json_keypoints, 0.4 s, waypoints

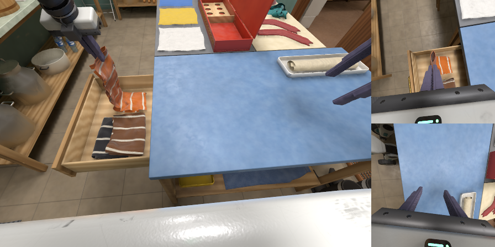R 394 -404 991, 25 5 -97, 95 -18 24, 71. L 670 257 929, 34 0 -94, -1 -100 0, 3. Base. Head -5 56. Camera 141 -6 1250, 56 -5 -83, -9 -100 0
{"right": {"points": [363.3, -409.3, 1107.0, 350.2, -395.5, 980.1, 437.0, -411.6, 1001.9]}, "left": {"points": [629.4, 256.7, 1041.8, 670.3, 245.3, 929.0, 670.4, 268.0, 929.1]}, "base": [0.0, 0.0, 0.000], "head": [-0.087, 0.977]}

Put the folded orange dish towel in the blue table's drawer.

{"right": {"points": [363.4, -409.2, 1107.1, 350.3, -395.4, 980.2, 437.0, -411.6, 1002.0]}, "left": {"points": [629.8, 356.5, 974.8, 670.7, 346.5, 862.0, 670.8, 366.7, 862.1]}}
